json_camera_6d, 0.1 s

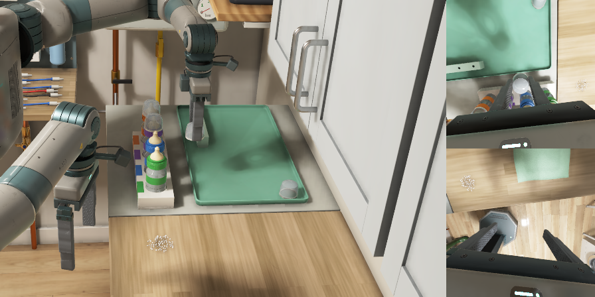R -279 178 1375, -8 86 51, -12 50 -86, 128. L -73 -46 1858, -7 86 51, 18 51 -84, 44. Base. Camera 1052, 8 -86 -51
{"right": {"position": [-0.279, 0.178, 1.375], "rotation": [0.990, 0.129, -0.063, -0.119, 0.496, -0.860], "gripper": 0.128}, "left": {"position": [-0.073, -0.046, 1.858], "rotation": [0.982, -0.033, 0.187, 0.177, 0.509, -0.843], "gripper": 0.044}, "base": [0.000, 0.000, 0.000]}

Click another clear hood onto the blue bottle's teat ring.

{"right": {"position": [-0.279, 0.178, 1.375], "rotation": [0.990, 0.129, -0.062, -0.119, 0.496, -0.860], "gripper": 0.128}, "left": {"position": [-0.136, -0.069, 1.825], "rotation": [0.981, -0.023, 0.192, 0.177, 0.511, -0.841], "gripper": 0.040}, "base": [0.000, 0.000, 0.000]}
